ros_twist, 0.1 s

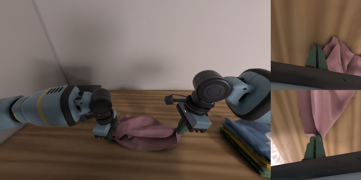R 481 -179 860, 6 11 -99, 100 0 5, 3. L 502 118 782, 1 0 -100, 98 -17 1, 2. Base. Head 0 30. Camera 250 0 1179, 87 0 -50, 0 -100 0

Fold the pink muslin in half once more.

right_twist: {linear: {x: 0.000, y: 0.000, z: 0.000}, angular: {x: 0.00, y: 0.00, z: 0.00}}
right_gripper: {position: 0.002}
left_twist: {linear: {x: 0.001, y: 0.001, z: 0.049}, angular: {x: 0.00, y: 0.00, z: 0.00}}
left_gripper: {position: 0.000}
cmd_vel: {linear: {x: 0.000, y: 0.000}, angular: {z: 0.00}}
head: {pan: 0.00, tilt: 0.00}
